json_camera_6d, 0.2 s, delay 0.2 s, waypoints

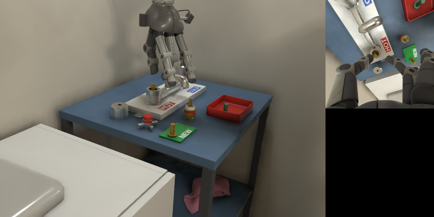R -9 -109 905, -5 92 38, 52 35 -78, 34, tips 0 -30 176, 30 112 167, 0 28 178, -30 110 168. Base. Camera 369, 4 -92 -38
{"arm": {"position": [-0.009, -0.109, 0.905], "rotation": [0.854, -0.160, 0.496, 0.518, 0.352, -0.779], "gripper": 0.034, "thumb": [0.000, -0.030, 0.176], "index": [0.030, 0.112, 0.167], "middle": [0.000, 0.028, 0.178], "ring": [-0.030, 0.110, 0.168]}, "base": [0.000, 0.000, 0.000]}

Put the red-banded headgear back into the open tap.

{"arm": {"position": [0.056, -0.075, 0.873], "rotation": [0.855, -0.169, 0.490, 0.517, 0.346, -0.783], "gripper": 0.039, "thumb": [0.000, -0.033, 0.176], "index": [0.030, 0.124, 0.157], "middle": [0.000, 0.030, 0.178], "ring": [-0.030, 0.125, 0.157]}, "base": [0.000, 0.000, 0.000]}
